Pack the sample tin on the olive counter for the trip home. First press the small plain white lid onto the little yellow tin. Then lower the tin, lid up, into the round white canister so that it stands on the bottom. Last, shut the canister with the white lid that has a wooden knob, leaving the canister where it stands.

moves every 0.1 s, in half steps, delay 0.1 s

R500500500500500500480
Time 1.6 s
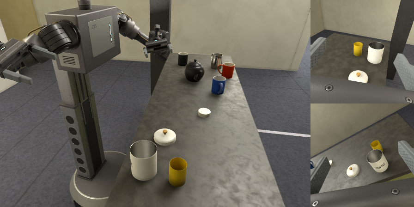C530 R419555399594529484476526407110e320584430 L506577503509507401402517492110e515611619

R509510496499500504500
R522528488501502512500
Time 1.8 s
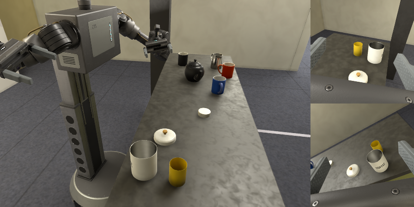C530 R420556399594530484476526407102e320583430 L506577503509507401402517492110e515611619

R540550480501502520500
R555570472499504529500
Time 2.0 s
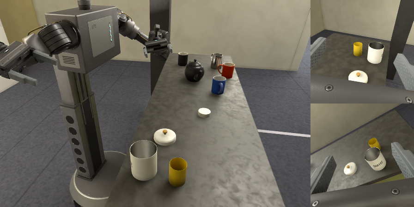C530 R425562396591538483472524407090e321580426 L505577503509507401402517492110e515611619

R563580465498504533500
R565584463499504535500
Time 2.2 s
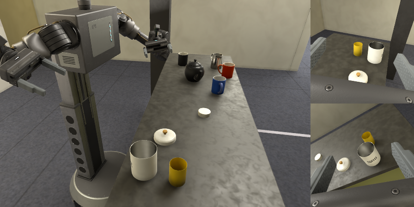C530 R430569393587547482469521407090e325575420 L506577503509507401402517492110e515611619

R567586462501506537500e551426425
R565584465501506537500
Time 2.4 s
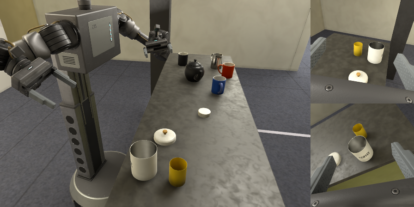C530 R439580388577560481464516408090e330568412 L506577502509507401402517492110e515611619

R565584465499506537500
R565584465499506535500
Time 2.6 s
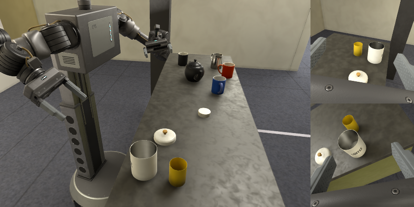C530 R445589385569570479461511408090e338561404 L506577503509507401402517492110e515611619

R569582470499504535500
R572582482499504537500
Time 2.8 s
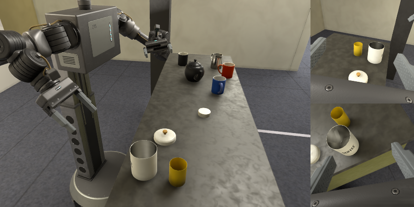C530 R452597382559578478459506409090e349556396 L506577502509507401402517492110e515611619

R576572506500502531500
R581560533499500521500
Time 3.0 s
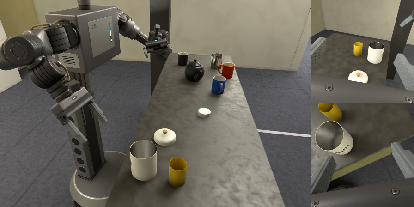C530 R458603382552583478458502409090e363553389 L506577502509507401402517492110e515611619

R580546556499494511500
R576532572499492504500e604490480
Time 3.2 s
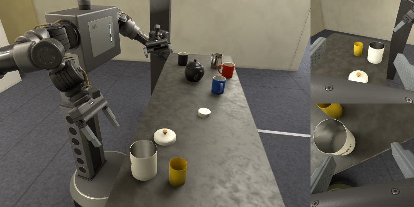C530 R469609389548585479461500408090e376552386 L506577502509507401402517492110e515611619

R574526580500490502500e602490487
R574526580500488500500e605490492
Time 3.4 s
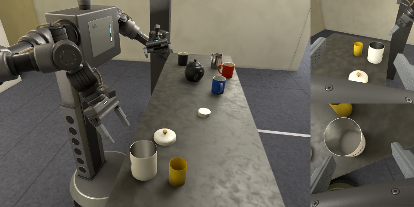C530 R475611395548585480463500407090e387551384 L506577503509507401402517492110e515611619

R574528580500488500500
R574526582500490500500
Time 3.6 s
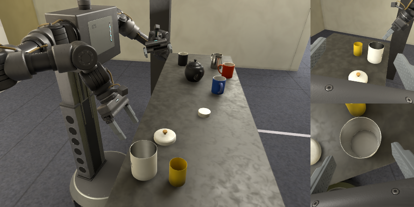C530 R482614403549585482467499406090e398550384 L506577502509507401402517492110e515611619

R575528584500490502500
R574526582500488500500
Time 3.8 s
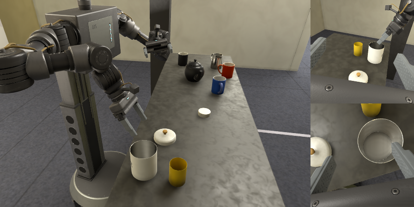C530 R492618414549586485471499404090e410550385 L506577502509507401402517492110e515611619

R574526580502488500500
R572526579502490500500e606506529
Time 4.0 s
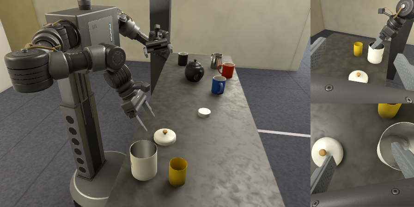C530 R500621423550586487475500403090e422552387 L506577503509507401402517492110e515611619

R572526581500488500500
R572526581500488500500
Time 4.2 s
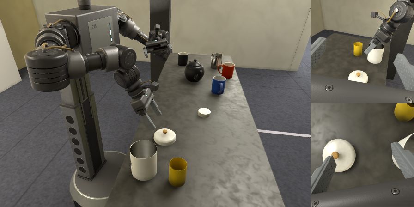C530 R506623429550586488478500402090e433552391 L506577502509507401402517492110e515611619

R573528583500488502500
R573526583500490502500
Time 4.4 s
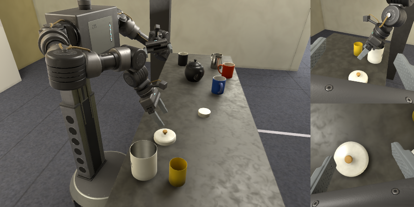C530 R514626437550586491482500402090e443554396 L506577503509507401402517492110e515611619

R572526581500490500500
R574526580500490500500
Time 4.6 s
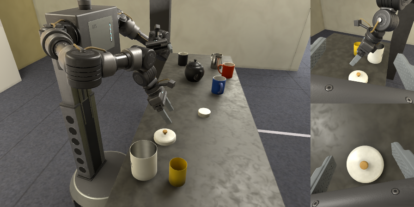C530 R521629446550586492486500401090e452556402 L506577503509507401402517492110e515611619

R572526581500488500500e574516566
R572526581500488500500e571512567
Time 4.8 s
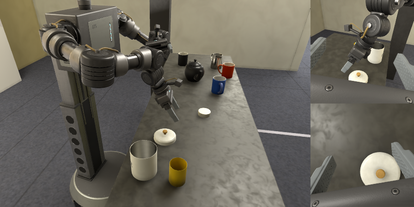C530 R531632456550587495491499400090e461558409 L506577502509507401402517492110e515611619

R572526579500488500500e562524567
R574526582502488500500e558532574
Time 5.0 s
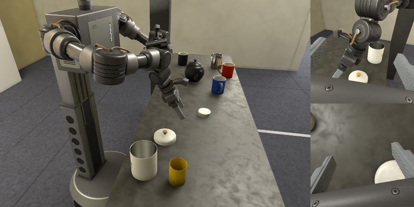C530 R537634462550587496494499400090e468560417 L506577503509507401402517492110e516611619

R572526581502490500500e555526579
R572526581500490500500e551524580
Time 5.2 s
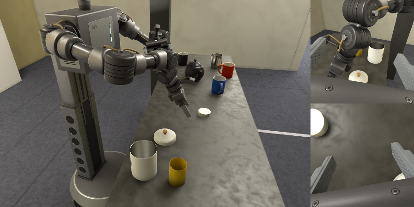C530 R544637471549587499498500400090e473563425 L506577502509507401402517492110e515611619

R572526581500488500500e549522587
R574526580500488500500e546514592
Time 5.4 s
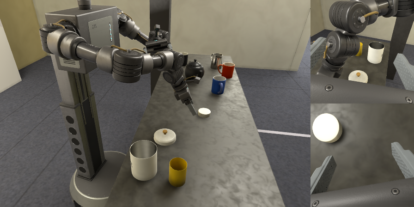C530 R554641482549587502503500400090e479566434 L506577503509507401402517492110e515611619

R566524572500490500500e539512589
R557520562500492500500
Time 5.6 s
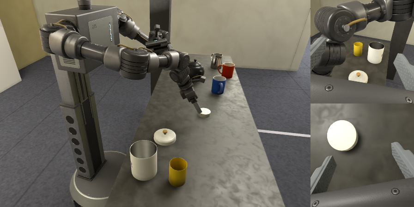C530 R559643487548587503506500400090e483567444 L506577503509507401402517492110e515611619

R542514545500494498500
R525508527500496498500
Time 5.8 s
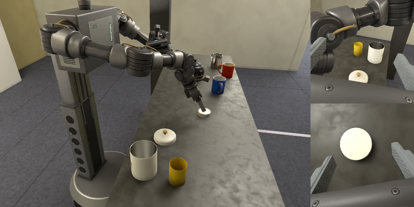C530 R564645493548587504508500400090e486568451 L506577503509507401402517492110e515611619

R511502512
hold
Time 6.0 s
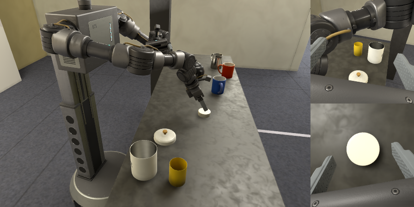C530 R566645494549587504509500400090e486568454 L506577503509507401402517492110e515611619

hold
hold
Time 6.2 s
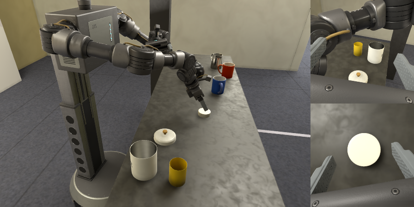C530 R566645494549587504509500400090e486568454 L506577502509507401402517492110e515611619

R502504500
R504520501
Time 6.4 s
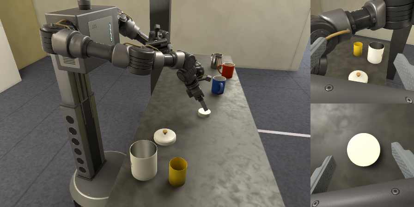C530 R566646494549587504509500400090e486568454 L506577503509507401402517492110e515611619

R508538500
R512550499
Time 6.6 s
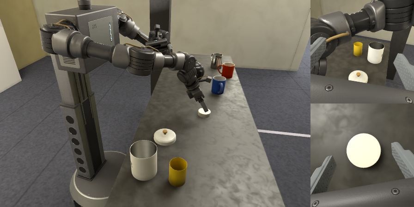C530 R567649494549587504509500400090e486571455 L506577503509507401402517492110e515611619

R512550499
R508540500
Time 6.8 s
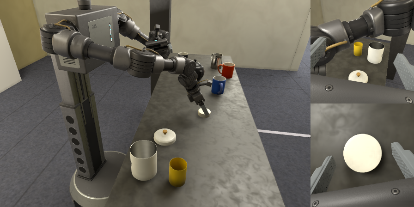C530 R568654494549587504509500400090e486574458 L506577503509507401402517492110e515611619

R506524499502500500500
R502512500
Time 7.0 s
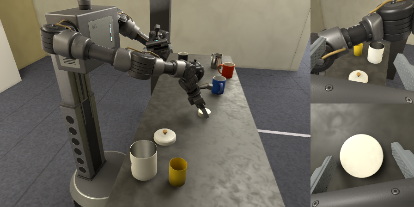C530 R569658494549587505509500400090e486576459 L506577503509507401402517492110e515611619

hold
hold
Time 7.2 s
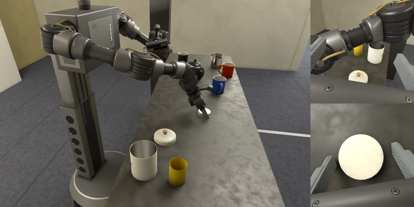C530 R569658494549587505509501400090e486576459 L506577503509507401402517492110e515611619

R500500500500500500460
hold
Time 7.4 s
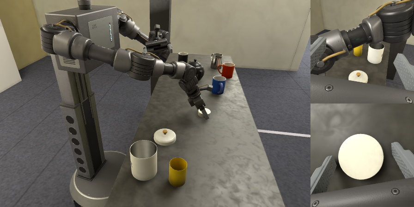C530 R569658494549587505509501400079e486576459 L506577503509507401402517492110e515611619

hold
hold
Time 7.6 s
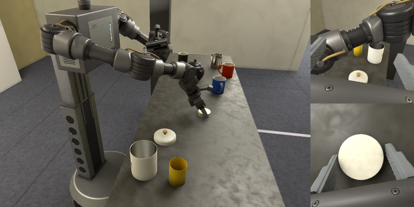C530 R569658494549587505509501400066e486576459 L506577503509507401402517492110e515611619

hold
R500498500
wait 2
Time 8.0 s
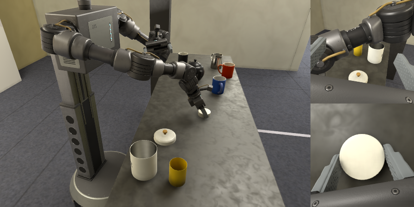C530 R569658494549587505509501400066e486576459 L506577503509507401402517492110e515611619

hold
R500480498500504498500
R496458493500506498500
